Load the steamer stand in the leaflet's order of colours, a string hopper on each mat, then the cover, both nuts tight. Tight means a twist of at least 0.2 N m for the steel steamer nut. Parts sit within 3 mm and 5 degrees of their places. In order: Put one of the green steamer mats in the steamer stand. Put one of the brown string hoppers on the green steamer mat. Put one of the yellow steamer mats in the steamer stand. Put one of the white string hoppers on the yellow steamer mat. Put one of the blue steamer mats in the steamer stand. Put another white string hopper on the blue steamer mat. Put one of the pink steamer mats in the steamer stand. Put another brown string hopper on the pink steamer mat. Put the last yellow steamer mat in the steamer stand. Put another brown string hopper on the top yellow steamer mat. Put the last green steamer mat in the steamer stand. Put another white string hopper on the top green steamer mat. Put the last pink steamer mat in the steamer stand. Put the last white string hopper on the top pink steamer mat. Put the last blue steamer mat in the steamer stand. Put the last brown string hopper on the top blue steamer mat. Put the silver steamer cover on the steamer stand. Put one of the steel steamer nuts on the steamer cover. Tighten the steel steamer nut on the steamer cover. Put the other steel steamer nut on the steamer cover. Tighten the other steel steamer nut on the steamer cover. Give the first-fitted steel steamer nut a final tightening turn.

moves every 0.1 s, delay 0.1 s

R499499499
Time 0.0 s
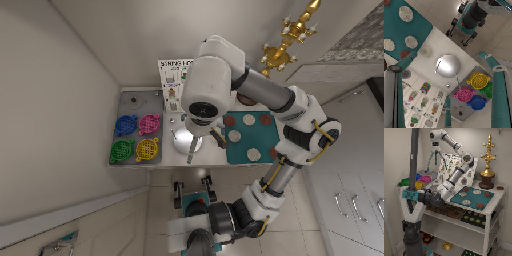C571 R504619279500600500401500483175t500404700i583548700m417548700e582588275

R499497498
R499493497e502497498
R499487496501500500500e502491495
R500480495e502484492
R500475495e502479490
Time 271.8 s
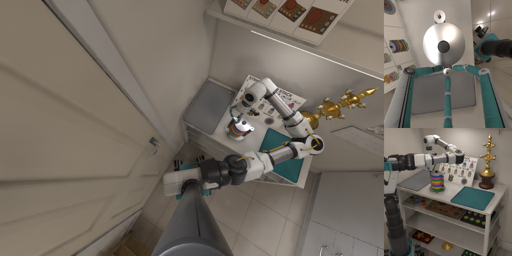C571 R572706338500600499406500467032t500478699i519511699m481511700e635654280

R499499499501427500500
R498499499500427500500
R498499499500427500500
R499499499500427500500
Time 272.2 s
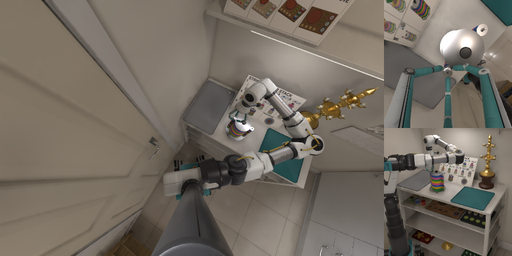C571 R572706338500600500469500405032t500478699i519511699m481511700e635654280

R499498498500427500500
R499498498501427500500
R499498498501427500500
R499499499501427500500
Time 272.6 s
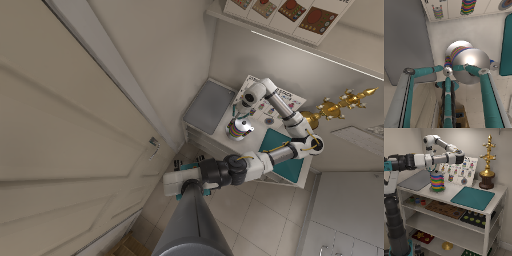C571 R572706338500600500548500412032t500478699i519511699m481511700e635654280

R499499499500426500500
R499499499500426500500
R498499499500427500500
R498498499500427500500
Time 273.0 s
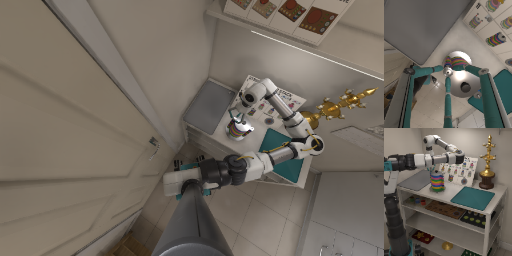C571 R573706338500600500597500475032t500478699i519511699m481511700e636654280

R499498499500427500500
R499499499500427500500
R499499499500427500500
R499499499500427500500
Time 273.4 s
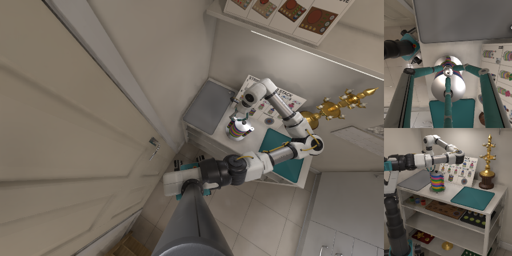C571 R573706338500600500584500554032t500478699i519511699m481511700e636655280

R499498499500427500500
R499498499500427500500
R499498499500427500500
R498499499500426500500
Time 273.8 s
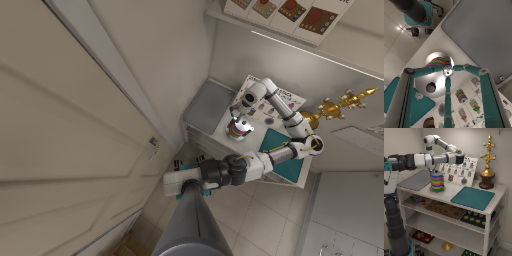C571 R573706338500600500519500598032t500478699i519511699m481511700e635655280

R498499499500439500500
R498499499500460500500
hold
hold
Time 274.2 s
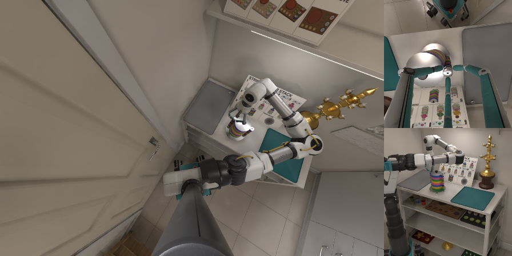C571 R572706338500600500458500591032t500478699i519511699m481511700e635655280

Rt500504500i496498500m505497500
hold
Rt500504500i496498500
Rt500501500m503498499
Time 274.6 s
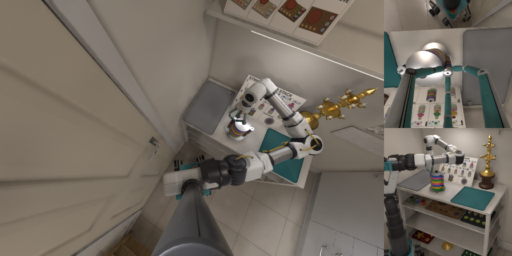C571 R572706338500600500455500589024t500482699i516509699m484509700e635655280

Rt500505498i493496497m509495496
Rt500508497i489494496m513493495
R499499498500512500500t500508497i489494496
R499498498500534500500m512493496e503493493
R499498498500554500500
R499498499500566500500t500506498i489496496
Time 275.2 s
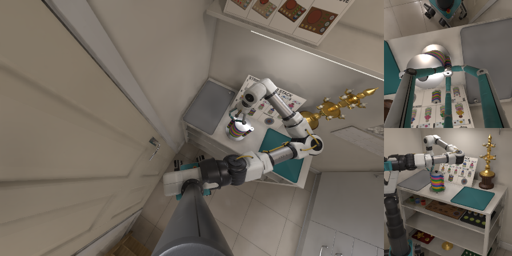C571 R572707338500600500474500596021t500484698i515508699m486509699e635655280

R499498499500571500500
R499498499500573500500
R499498498500573500500m510491496
R499498498500573500500
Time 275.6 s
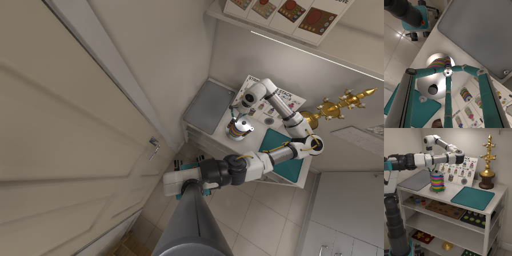C571 R572707339499600500549500587022t500483698i516508699m486509699e636655280

R498498498500573500500t500507498i487496496m511491496
R498498498500574500500t500509498i485495495m513490495
R498498498500574500500t500510497i483494494m514489494
R498498498500573500500t500511497i483493494m515488494
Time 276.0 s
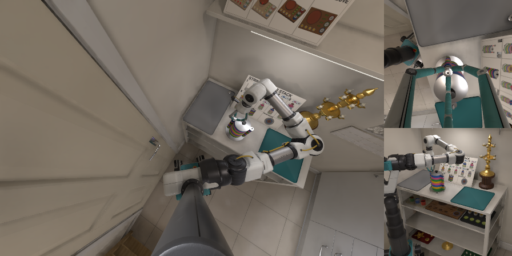C571 R572707338499600500597500523021t500484698i515508699m486509699e636655279

R499498498500573500500
R498498498500573500500
R498498498500573500500
R498498498500573500500
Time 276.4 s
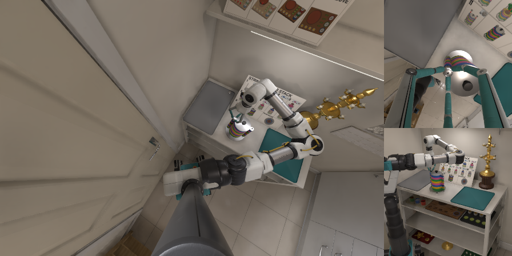C571 R572707338500600501584500445021t500483699i515508699m486509699e635655279

R498498498500573500500
R498498498500573500500
R498498499499573500500
R498498499499574500500
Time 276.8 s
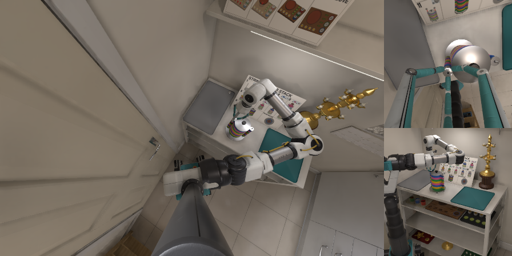C571 R572707338500600501517500402021t500483699i515508699m486508699e635655280

R498498499500574500500
R498498498500573500500i483495494
R498498498500573500500
R498498499500573500500e502494496
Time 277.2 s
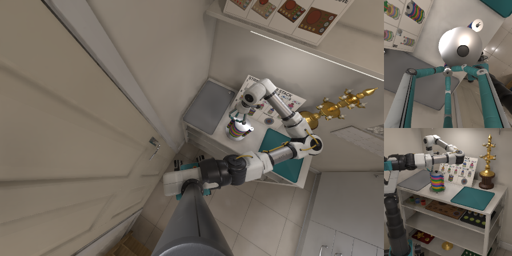C571 R572707338500600500440500420021t500483699i515508698m486508699e635655280

R498498499500573500500
R498497499500573500500
R499498499500574500500
R499498499500574500500t500507498i489497497m511493496
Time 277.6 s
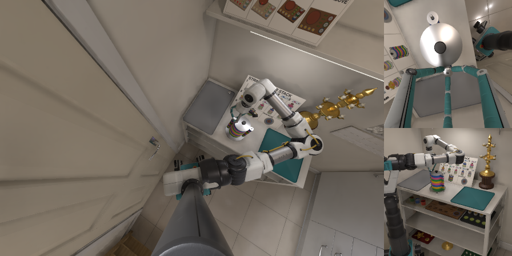C571 R572707339500600500401500489021t500483699i514508698m485508699e635655280

R499498499500561500500t500508497i488496496m513492495
R499497499500539500500t500509497i486494495m515490494
Rt500510497i484493495
R499498499500507500500
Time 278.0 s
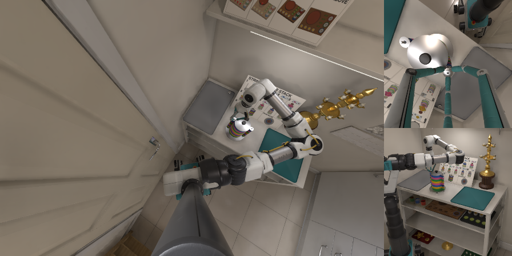C571 R572707339500600500413500549021t500484698i515509699m485509699e635655280

Rt500506498i489496496m511492495
hold
hold
Rm511492496
hold
R499497499
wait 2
Rt500505499i491497497m508494497
Rt500502499i497499499m503498499
Rt500499500i501500500m499500500
